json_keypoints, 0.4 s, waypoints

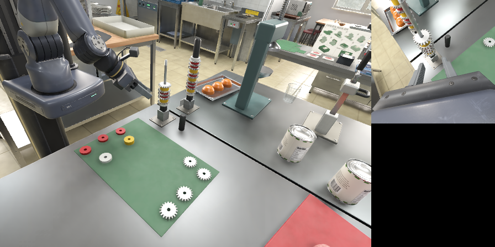R 457 94 147, 42 57 -71, 81 -59 1, 45. Base. Camera 859 -420 512, -32 73 -61, 87 48 11
{"arm": {"points": [406.4, 25.5, 231.7, 430.7, 113.0, 146.8, 483.4, 74.5, 147.2]}, "base": [0.0, 0.0, 0.000]}

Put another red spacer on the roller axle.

{"arm": {"points": [363.1, -72.5, 127.5, 388.8, 14.2, 42.3, 440.5, -25.3, 42.5]}, "base": [-0.1, 0.0, 0.000]}
